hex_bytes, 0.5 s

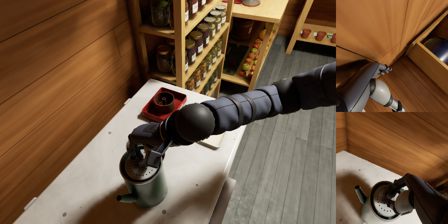R -98 472 268, -19 97 -12, -80 -9 59, 10, tips 15 34 124, 24 59 125, 6 58 125, -10 43 56, -22 42 51. L -187 238 -95, -38 -12 92, 88 26 40, 96, tips 15 12 123, 21 -106 124, 4 -106 125, -13 -107 122, -28 -104 102. Camera 649, -5 74 68, 100 6 0

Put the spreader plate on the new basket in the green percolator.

7E87FA878800800800FFF7EF7C581380B824808803821808800800800800800800800800800800800800000800800800800800800800800800800800800800800800
